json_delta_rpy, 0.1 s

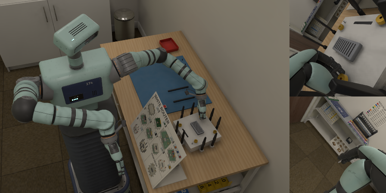R 476 41 349, 0 0 -100, 100 0 0, 81, tips 13 -10 103, 18 89 104, 3 90 105. L 213 639 73, 3 9 -100, -98 20 -1, 13, tips 13 -26 105, 19 -52 106, 3 -51 105. Base. Camera 1042 -99 1405, -61 27 -74, 38 93 2

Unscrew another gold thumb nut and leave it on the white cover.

{"left": {"position": {"x": 0.6, "y": -0.1, "z": -4.4}, "grip": 0.00}}
